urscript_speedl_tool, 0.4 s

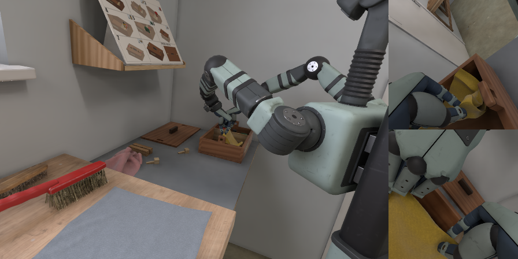R 211 345 1099, 1 100 0, -92 1 38, 0, tips 12 29 104, 14 42 105, 5 38 53, -8 36 47. L 175 344 1004, 0 100 0, -100 0 5, 0, tips 12 -36 105, 13 -49 106, 6 -38 53, -8 -36 47. Base. Camera 1259, 3 32 95, 99 -10 0

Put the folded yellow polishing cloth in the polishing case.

speedl(in_tool([0.002, 0.057, 0.117, 0.00, 0.00, 0.00]), a=5) # right
rq_move(255) # right
set_thumb([0.000, 0.000, 0.000]) # right
set_index([0.000, 0.000, 0.000]) # right
set_middle([0.000, 0.000, 0.000]) # right
set_ring([0.000, 0.000, 0.000]) # right
speedl(in_tool([-0.021, 0.051, 0.117, 0.00, 0.00, 0.00]), a=5) # left
rq_move(255) # left
set_thumb([0.000, 0.000, 0.000]) # left
set_index([0.000, 0.000, 0.000]) # left
set_middle([0.000, 0.000, 0.000]) # left
set_ring([0.000, 0.000, 0.000]) # left
set_base([0.000, 0.000, 0.000])
